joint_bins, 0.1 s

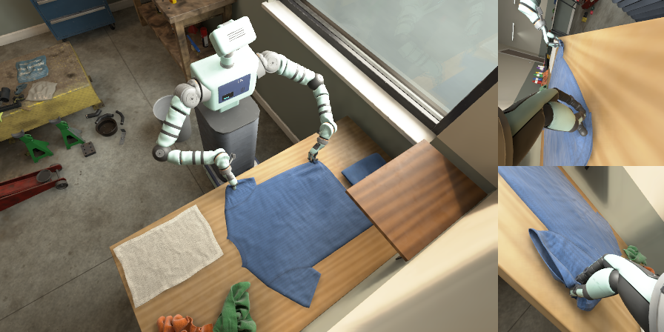R joints 30 56 -50 121 44 -84 92, 432 -213 15, 0 0 -100, 100 1 0, 0, tips 13 33 106, 18 45 106, 4 44 106. L joints 41 59 -47 82 -90 51 75, 537 276 13, 42 0 -91, -1 100 0, 0, tips 16 -51 97, 16 -60 104, 5 -26 97. Torso joints 261. Base. Camera 972 -491 1342, -40 28 -88, 53 85 3

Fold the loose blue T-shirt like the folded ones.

128 129 129 130 129 127 129 0 128 128 128 128 128 128 128 128 128 128 130 128 130 128 128 130 1 128 128 128 128 128 128 128 128 128 128 128 128 128
